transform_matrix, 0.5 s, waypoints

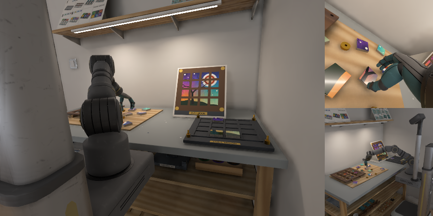R 576 265 54, 0 0 -100, 85 -53 0, 50, tips 12 8 105, 18 70 105, 3 71 105. Base. Camera -298 -327 273, 91 36 -22, 35 -93 -6
matrix: 0.532 0.847 0.000 0.576 0.847 -0.532 0.002 0.265 0.001 -0.001 -1.000 0.054; gripper: 0.050; thumb: 0.012 0.008 0.105; index: 0.018 0.070 0.105; middle: 0.003 0.071 0.105
base: 0.000 0.000 0.000

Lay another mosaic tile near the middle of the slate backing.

matrix: 0.531 0.847 0.000 0.576 0.847 -0.531 0.002 0.265 0.001 -0.001 -1.000 0.032; gripper: 0.058; thumb: 0.012 0.004 0.105; index: 0.017 0.074 0.105; middle: 0.003 0.075 0.105
base: 0.000 -0.001 0.000
